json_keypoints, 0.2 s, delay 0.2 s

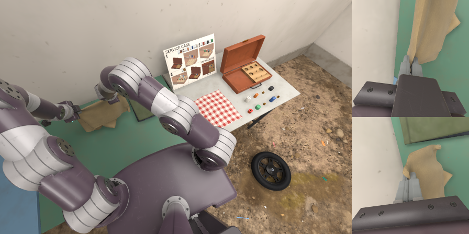R 578 111 245, 56 3 -83, -82 -6 -56, 4. L 557 317 241, 55 4 -84, -83 -6 -55, 7. Base. Camera 3 -23 895, 42 -19 -89, -40 -92 0
{"right": {"points": [510.4, 107.6, 344.5, 587.8, 112.2, 252.2, 568.0, 110.8, 238.6]}, "left": {"points": [491.4, 312.6, 341.0, 545.8, 316.1, 233.2, 568.4, 317.7, 248.1]}, "base": [0.0, 0.0, 0.000]}

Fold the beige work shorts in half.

{"right": {"points": [481.1, 117.8, 336.5, 550.0, 121.9, 237.9, 532.8, 120.7, 227.8]}, "left": {"points": [461.9, 322.8, 333.3, 509.3, 326.6, 222.4, 531.5, 328.1, 234.9]}}
